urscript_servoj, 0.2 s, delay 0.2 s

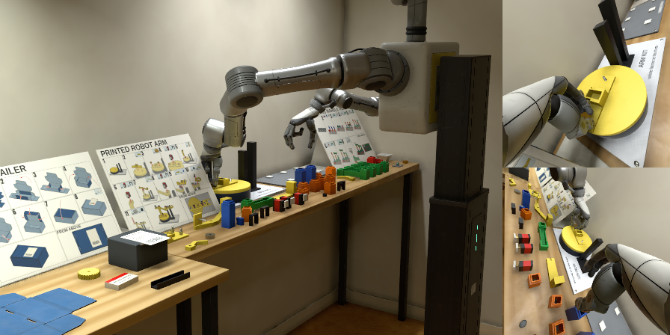R joints 41 48 -55 133 39 -74 41, 528 -88 192, 0 0 -100, 74 67 0, 53, tips 13 16 134, 26 85 136, 7 85 136, -11 44 71. L joints 67 58 -97 94 60 -21 31, 696 235 84, 0 -1 -100, -77 64 0, 10, tips 17 -38 132, 24 -58 133, 8 -70 135, -11 -46 60. Torso joints 803. Base. Camera -759 2057 604, 57 -80 -20, -82 -58 0
servoj([0.7229, 0.8404, -0.9554, 2.3213, 0.6885, -1.2841, 0.7168]) # right
rq_move(125) # right
set_thumb([0.013, 0.016, 0.134]) # right
set_index([0.026, 0.085, 0.136]) # right
set_middle([0.007, 0.085, 0.136]) # right
set_ring([-0.011, 0.044, 0.071]) # right
servoj([1.1771, 1.0182, -1.6848, 1.6454, 1.0455, -0.3688, 0.5398]) # left
rq_move(232) # left
set_thumb([0.017, -0.038, 0.132]) # left
set_index([0.024, -0.058, 0.133]) # left
set_middle([0.008, -0.070, 0.135]) # left
set_ring([-0.011, -0.046, 0.060]) # left
set_torso([0.803])
set_base([0.000, 0.000, 0.0000])

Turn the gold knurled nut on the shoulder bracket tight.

servoj([0.7234, 0.8393, -0.9558, 2.3185, 0.6894, -1.2829, 0.7157]) # right
rq_move(124) # right
set_index([0.026, 0.086, 0.136]) # right
set_middle([0.006, 0.086, 0.136]) # right
set_ring([-0.011, 0.044, 0.070]) # right
servoj([1.1833, 1.0160, -1.6925, 1.6406, 1.0655, -0.3637, 0.5218]) # left
rq_move(255) # left
set_thumb([0.019, -0.070, 0.117]) # left
set_index([0.023, -0.054, 0.131]) # left
set_middle([0.006, -0.048, 0.124]) # left
